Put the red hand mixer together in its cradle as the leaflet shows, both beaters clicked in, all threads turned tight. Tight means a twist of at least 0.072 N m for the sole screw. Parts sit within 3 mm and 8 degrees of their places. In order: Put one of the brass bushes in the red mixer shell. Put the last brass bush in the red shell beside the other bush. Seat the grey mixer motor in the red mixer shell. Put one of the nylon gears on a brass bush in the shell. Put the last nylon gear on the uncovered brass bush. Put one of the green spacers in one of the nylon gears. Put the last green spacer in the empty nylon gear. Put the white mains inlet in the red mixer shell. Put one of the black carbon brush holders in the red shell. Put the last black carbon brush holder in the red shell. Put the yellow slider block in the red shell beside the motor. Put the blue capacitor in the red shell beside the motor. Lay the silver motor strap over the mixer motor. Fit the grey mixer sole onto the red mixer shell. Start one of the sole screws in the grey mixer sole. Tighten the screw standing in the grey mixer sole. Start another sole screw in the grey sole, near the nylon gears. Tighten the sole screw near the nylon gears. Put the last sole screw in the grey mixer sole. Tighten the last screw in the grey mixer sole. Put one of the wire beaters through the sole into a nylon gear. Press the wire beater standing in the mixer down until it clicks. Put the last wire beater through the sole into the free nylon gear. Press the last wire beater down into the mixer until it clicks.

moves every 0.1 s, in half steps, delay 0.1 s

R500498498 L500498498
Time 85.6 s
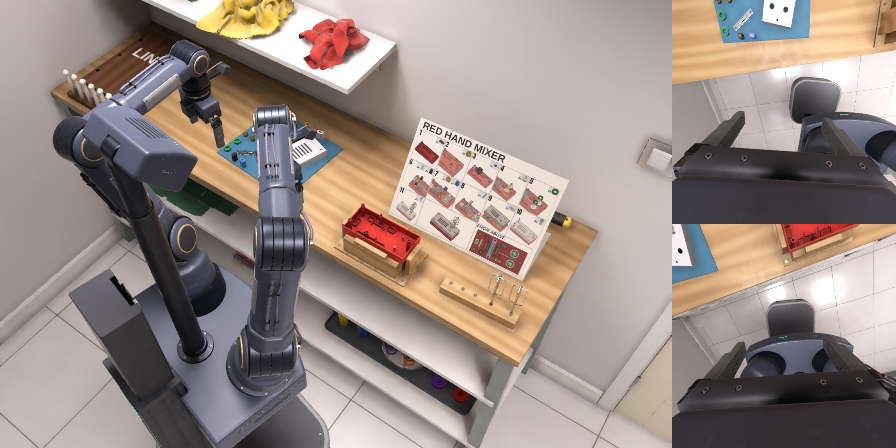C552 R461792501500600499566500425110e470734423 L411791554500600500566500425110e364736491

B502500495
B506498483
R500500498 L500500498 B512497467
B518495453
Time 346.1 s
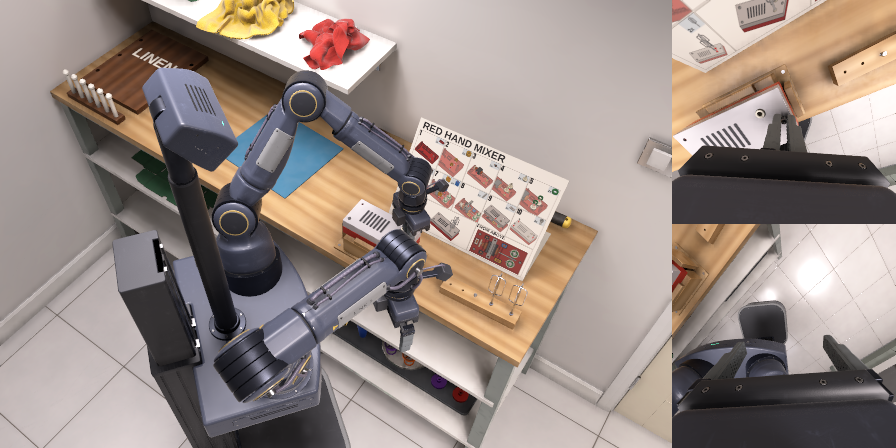C552 R522787413500600500530500405110e462731363 L539840505500600500542500409008e477737525

L498506500
L498506500
L498504500
L498498500
hold
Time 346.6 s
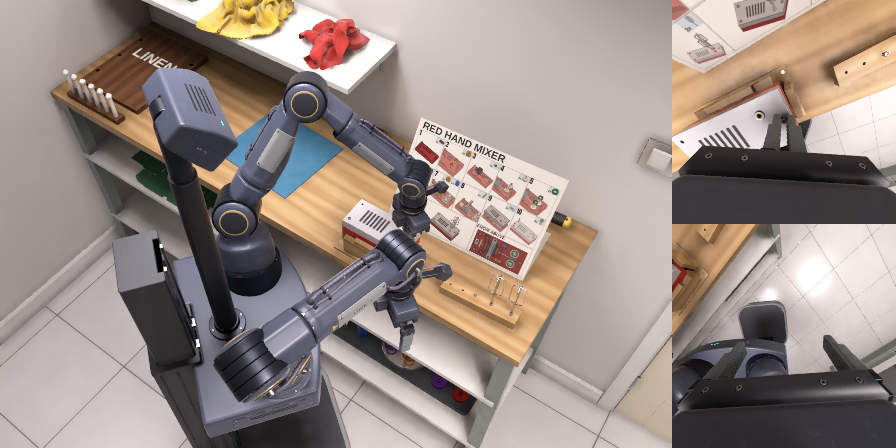C552 R522787413500600500530500405110e462731363 L539841505500600500542500409008e478737525

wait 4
L498498500500544500500
L498498500500588500500
L498498502500606500500
L498498502500606500500
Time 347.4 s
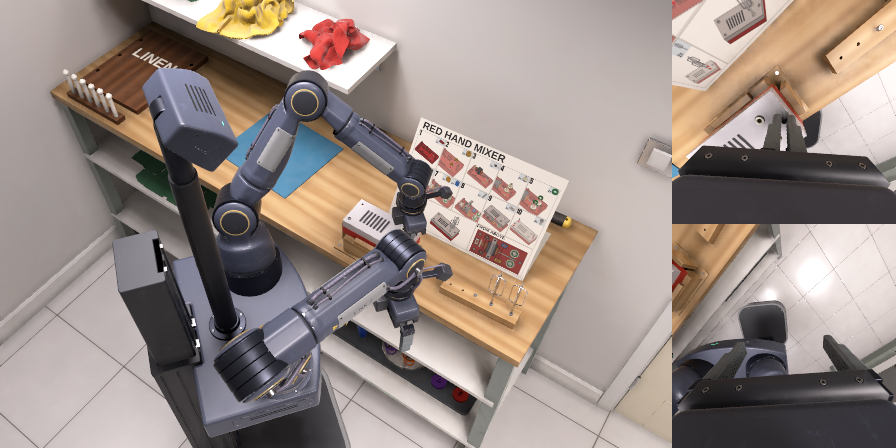C552 R522787413500600500530500405110e462731363 L539841505500600500501500400008e478739529

L498498500500604502500
L498498500500606500500
L498498500500606500500
L498498500500606500500
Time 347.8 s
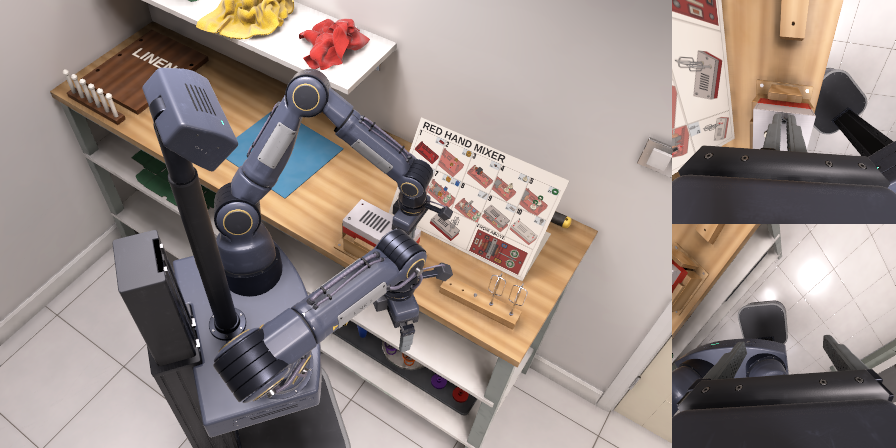C552 R522787413500600500530500405110e462731363 L539841505500600500436500423008e478741533

L498498500500604500500
L498498500500606500500
L498498500500606500500e504522531
L496498499500606500500
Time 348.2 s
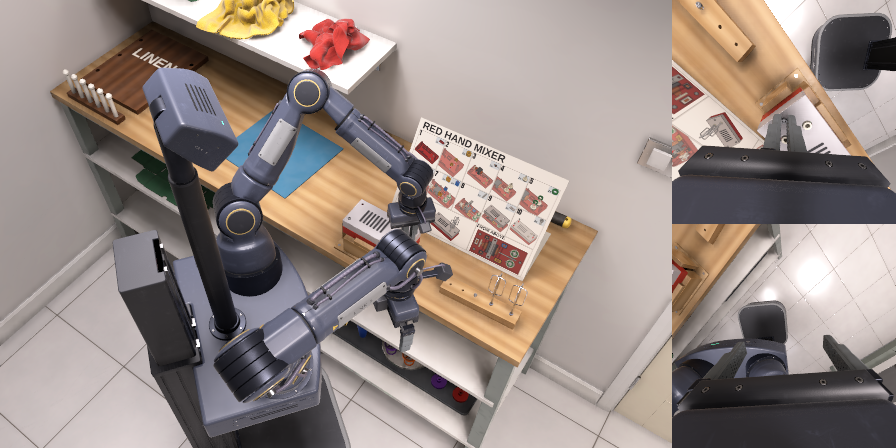C552 R522787413500600500530500405110e462731363 L539841505500600500400500501008e479745540

L496498499500606500500
L496498499500604502500
L496498499500606502500
L496498499500600500500
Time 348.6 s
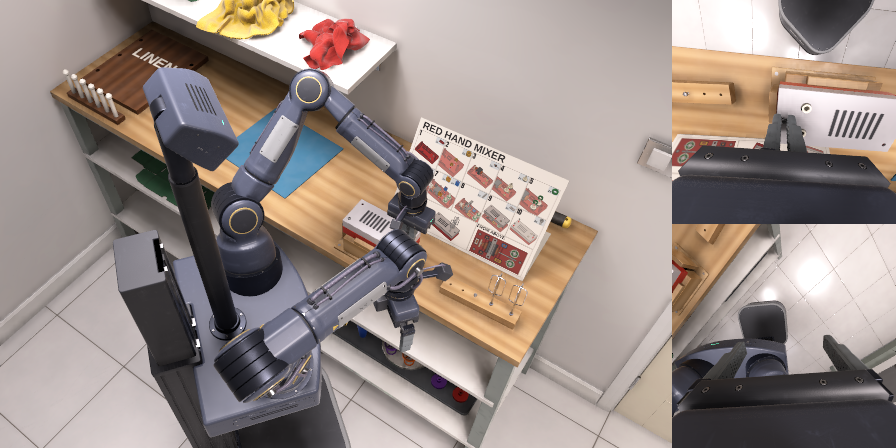C552 R522787413500600500530500405110e462731363 L539841505500600500432500573008e480750545

L496498499500574500500
L496498501500548502500
L496498501500538502500
L496498501500534500500
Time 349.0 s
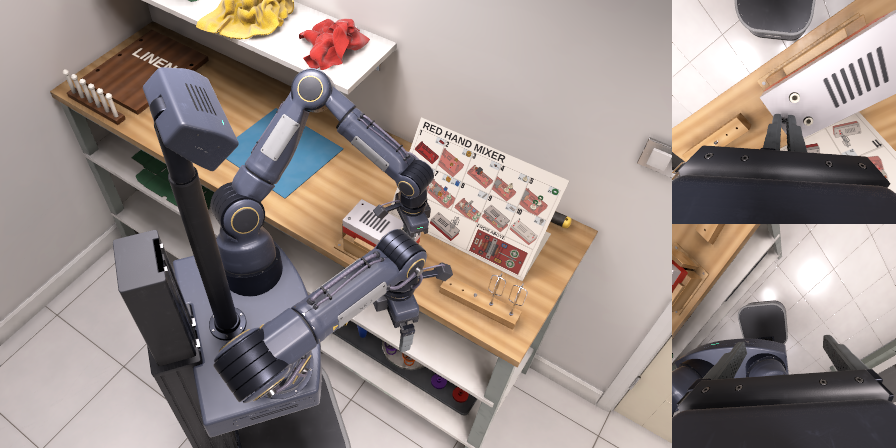C552 R522787413500600500530500405110e462731363 L539841505500600500477500597008e480752548

L496498501500534500500
L496498501500532500500
L496498501500520502500
hold
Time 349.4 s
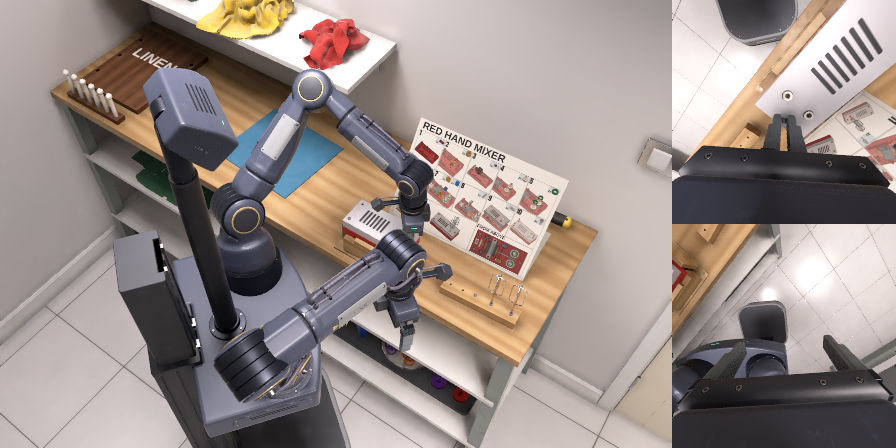C552 R522787413500600500530500405110e462731363 L539841505501600500501500600008e480754549

hold
L498498500500500500500
hold
hold
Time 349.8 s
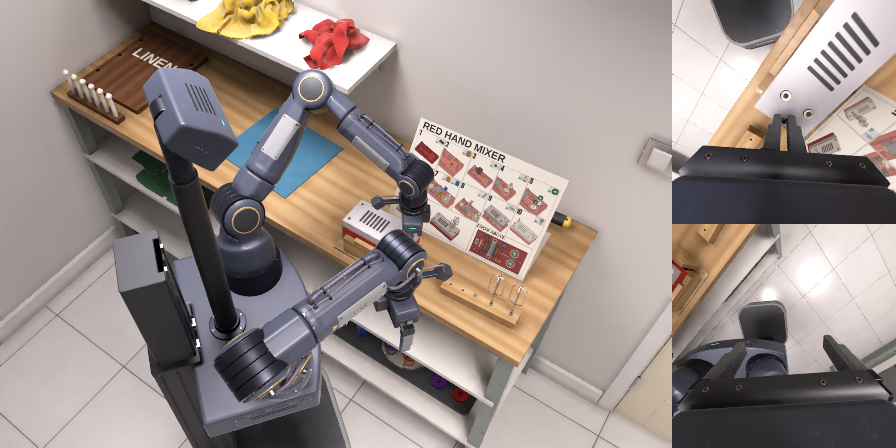C552 R522787413500600500530500405110e462731363 L539841505500600500503500600008e480754549

hold
L498498502500500500510
L498498502500500500506
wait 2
L498498500500496500500
L496500499500458500500
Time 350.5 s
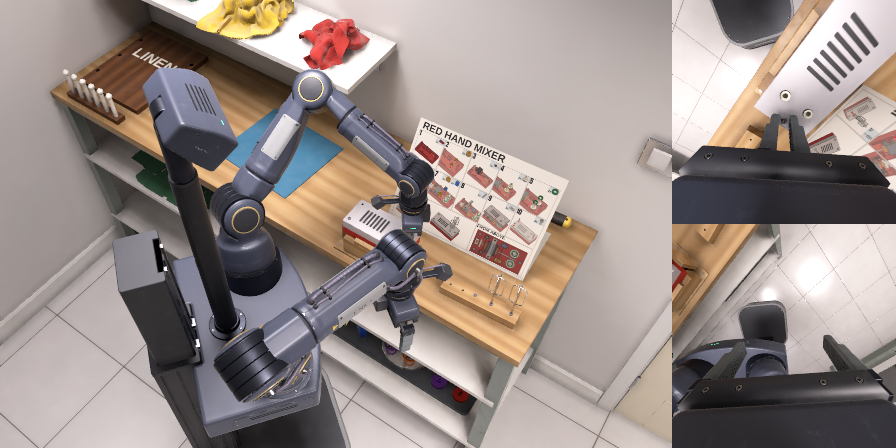C552 R522787413500600500530500405110e462731363 L539841505500600500502500600014e480754549

L496502499500414500500
L496500501500390500500
L498498502500382500500
L498498500500384500500
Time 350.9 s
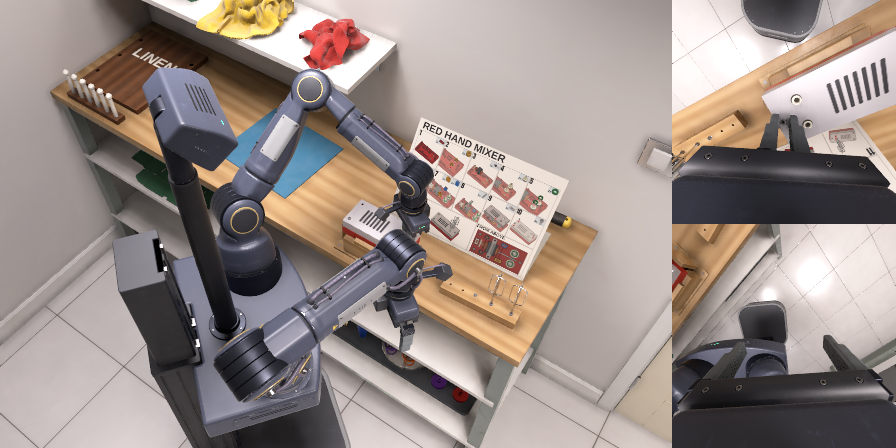C552 R522787413500600500530500405110e462731363 L539841505500600500442500582014e479749544

L498498500500382500500
L498498500500386500500e499484477
L498500502502384500500
L498498500502384500500
